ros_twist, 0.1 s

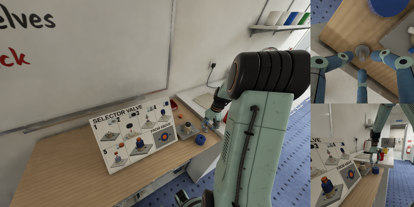R 258 -361 54, 0 1 -100, 98 18 0, 35, tips 0 -25 146, 22 13 146, -22 13 146. Base. Camera 49 167 609, 67 -39 -63, -50 -86 0

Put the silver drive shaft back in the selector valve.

twist: {linear: {x: -0.001, y: 0.001, z: -0.059}, angular: {x: 0.00, y: 0.00, z: 0.00}}
gripper: {position: 0.026}
thumb: {thumb_x: 0.000, thumb_y: 0.000, thumb_z: 0.000}
index: {index_x: 0.000, index_y: 0.000, index_z: 0.000}
middle: {middle_x: 0.000, middle_y: 0.000, middle_z: 0.000}
cmd_vel: {linear: {x: 0.000, y: 0.000}, angular: {z: 0.00}}
